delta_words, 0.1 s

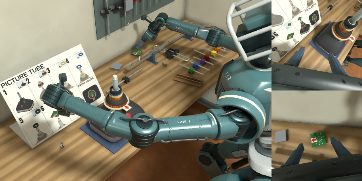R 20 916 1567, -53 82 22, 38 0 93, 80. L -237 786 866, 14 79 59, 97 0 -23, 70. Base. Camera 1759, -1 63 78, 100 1 0

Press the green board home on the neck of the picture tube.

R left 9 down 25 away 4 tipright 1 L right 0 B500500500
